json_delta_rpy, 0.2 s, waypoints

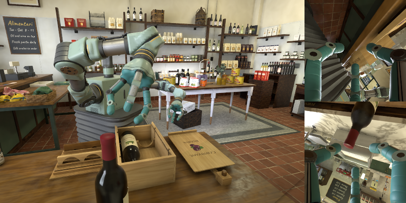R 563 -488 1156, 13 -69 -71, 98 19 -1, 62, tips 0 -39 146, 33 19 146, -34 20 146. L 406 200 871, 14 -81 -57, 98 3 19, 50, tips 0 33 147, 28 -17 146, -28 -16 147. Base. Camera 801 -772 1282, -48 83 -27, 87 50 0

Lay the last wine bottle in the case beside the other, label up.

{"right": {"position": {"x": 0.2, "y": -0.2, "z": -11.0}, "rotation": {"roll": -0.1, "pitch": -0.4, "yaw": -0.5}, "grip": 0.44, "thumb": {"thumb_x": 0.0, "thumb_y": -0.1, "thumb_z": 0.0}, "index": {"index_x": 0.1, "index_y": 0.0, "index_z": -0.1}, "middle": {"middle_x": -0.5, "middle_y": -0.6, "middle_z": 0.2}}, "left": {"position": {"x": 0.0, "y": 0.0, "z": -0.8}, "grip": 0.30, "thumb": {"thumb_x": 0.0, "thumb_y": -5.0, "thumb_z": 0.0}, "index": {"index_x": -4.0, "index_y": 2.0, "index_z": 0.0}, "middle": {"middle_x": 4.0, "middle_y": 2.0, "middle_z": 0.0}}, "base": {"forward": -0.1, "left": 0.0, "turn_left": 0.0}}
